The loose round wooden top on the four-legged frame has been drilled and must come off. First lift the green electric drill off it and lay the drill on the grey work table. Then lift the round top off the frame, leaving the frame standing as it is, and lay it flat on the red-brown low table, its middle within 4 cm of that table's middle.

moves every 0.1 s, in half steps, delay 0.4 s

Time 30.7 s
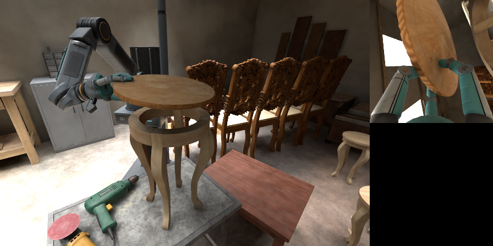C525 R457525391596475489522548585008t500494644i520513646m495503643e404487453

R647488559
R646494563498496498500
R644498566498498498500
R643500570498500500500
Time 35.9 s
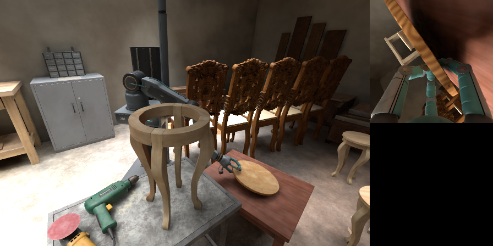C525 R590696487586548481496544590006t500495643i520511647m495502642e506593506

R496500501501500506500
hold
R498496500501500506500
hold
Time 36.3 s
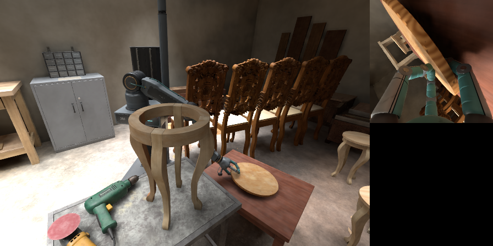C525 R588702487582553481493542591007t500495643i521511648m495503642e504596506

R500496500501500504500
R500498500501500504500
Ri464480473
Rm523487481
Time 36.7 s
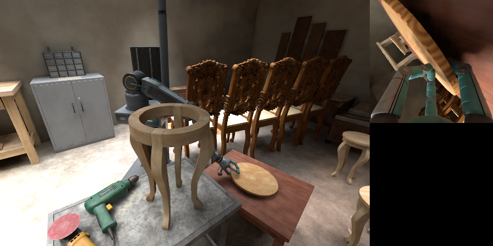C525 R588702487581555481492542591007t500495643i521511648m495503642e505596506

R498496500
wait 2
R498498500501500504500t500514490i469483477m519490485
R500498500502500511500t500492500i488494491m498502499
R502498500503500515500t500468504i513508498m472517505
R502498500504500519500t500463504i522514499m468520506
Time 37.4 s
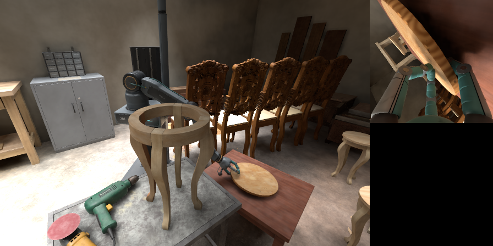C525 R588702487581556482492541591007t500495643i521511648m495503642e505595506

R502496498504500519500t500469503i525515500m465521504
R498496500505500517500t500482500i518511499m481511501
R490496500i511506498
R479498504m498501500
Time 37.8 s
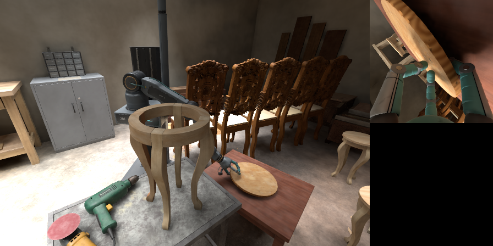C525 R589703487577561482490540591049t500468647i532518647m475514646e506593506

R468500506
R464500507i504502501
R462500508i503502501
R462498508i503502501
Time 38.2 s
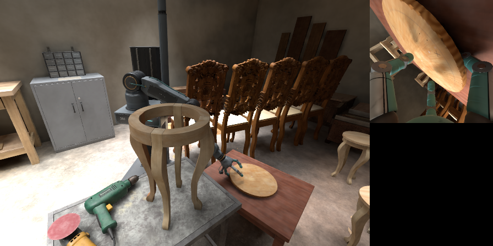C525 R588702487573566484487537592087t500450647i547527645m457525647e507591505

R462498508i503502501
R462498508i503502501
R463498509i502501501
R462496508i502501500
